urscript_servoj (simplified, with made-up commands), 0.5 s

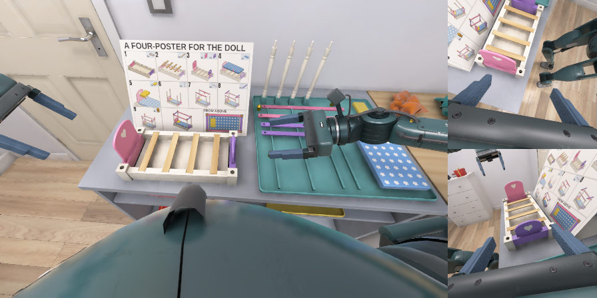R joints 91 85 -116 123 -17 29 -99, 381 -186 153, 30 89 -34, 95 -32 1, 102. L joints 98 74 -94 96 -54 84 105, 425 311 207, -6 -57 -82, -99 11 0, 107. Torso joints 391. Base. Head -9 52. Camera 104 -12 491, 61 -10 -79, -16 -99 0
right: servoj([1.5869, 1.4884, -2.0328, 2.1461, -0.3009, 0.5034, -1.7232])
right: rq_move(19)
left: servoj([1.7113, 1.2991, -1.6421, 1.6778, -0.9365, 1.4655, 1.8277])
left: rq_move(6)
set_torso([0.391])
set_base([0.000, 0.000, 0.0000])
set_head([-0.1571, 0.9108])

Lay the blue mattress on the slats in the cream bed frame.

right: servoj([1.5884, 1.4863, -2.0321, 2.1470, -0.3031, 0.5015, -1.7191])
left: servoj([1.7102, 1.2985, -1.6428, 1.6745, -0.9368, 1.4656, 1.8251])
set_base([-0.026, -0.019, -0.1400])
set_head([-0.1581, 0.9106])
